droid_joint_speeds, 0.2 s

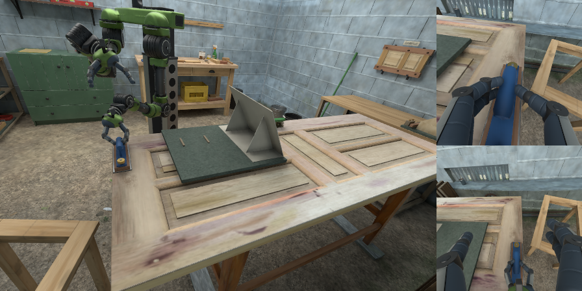R joints -50 64 62 53 -86 68, 499 466 1157, 32 75 -57, 92 -39 0, 124, tips 0 -71 146, 12 70 147, -12 70 146. L joints 16 -7 127 -6 -56 117, 505 445 885, 33 78 -53, 91 -41 -3, 18, tips 0 16 142, 12 -17 145, -12 -21 146. Torso joints 496. Base. Camera 904 1234 1373, -73 -46 -51, -58 81 10

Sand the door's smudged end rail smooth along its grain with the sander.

[0.00, 0.01, -0.02, 0.00, 0.01, -0.01, 0.02, 0.000, 0.000, 0.000, 0.000, 0.000, 0.000, 0.000, 0.000, 0.000, 0.23, 0.22, -0.22, 0.24, 0.02, -0.24, 0.98, 0.000, 0.000, 0.000, 0.000, 0.000, 0.000, 0.000, 0.000, 0.000, 0.000, -0.001, 0.000, 0.00]
